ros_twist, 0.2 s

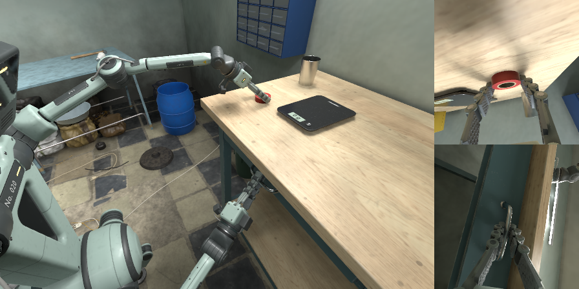R 708 -138 53, 84 39 38, -42 1 91, 10. L 900 136 176, 72 -11 -68, 15 99 1, 59. Camera 410 -497 562, 32 71 -63, 90 -44 -4

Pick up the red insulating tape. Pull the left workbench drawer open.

right_twist: {linear: {x: -0.093, y: 0.001, z: -0.004}, angular: {x: 0.00, y: 0.00, z: 0.00}}
right_gripper: {position: 0.001}
left_twist: {linear: {x: -0.024, y: 0.002, z: 0.062}, angular: {x: 0.00, y: 0.00, z: 0.00}}
left_gripper: {position: 0.050}
